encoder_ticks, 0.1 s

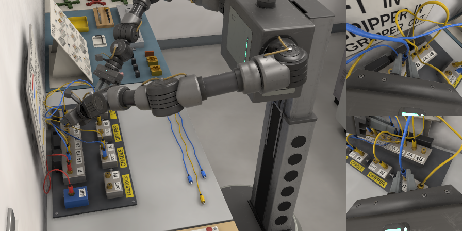R joints 87 47 -120 103 -10 -16 -88, 622 -215 104, 58 48 -66, 64 -77 0, 12. L joints 81 0 -111 52 -17 -4 -80, 749 -80 104, 55 -55 -63, -71 -70 -1, 12. Torso joints 758. Base. Camera 686 1341 1135, -19 -78 -59, -97 23 1
3038,2586,687,3219,1938,1863,1050,12,2966,2052,784,2644,1849,2002,1133,12,758,0,0,2048

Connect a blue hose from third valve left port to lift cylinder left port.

3006,2579,686,3206,1965,1856,1029,0,2943,2047,778,2632,1868,1997,1122,0,758,0,0,2048
